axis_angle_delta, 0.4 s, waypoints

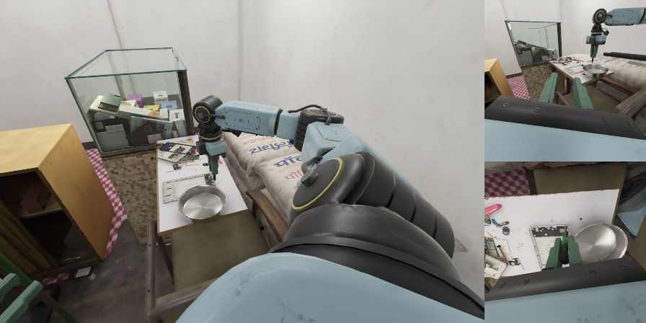R 394 -547 813, 1 0 -100, -82 58 0, 12. L 458 -69 873, 27 -96 0, -93 -26 -26, 30. Camera 59 -79 1236, 36 -74 -57, -90 -44 0

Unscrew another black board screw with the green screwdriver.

right position: 0.0 0.0 0.0; rotation: 0.01 0.01 -1.00 31.5; gripper: 0.0
left position: 0.0 0.0 0.0; rotation: 0.01 -0.97 0.26 0.1
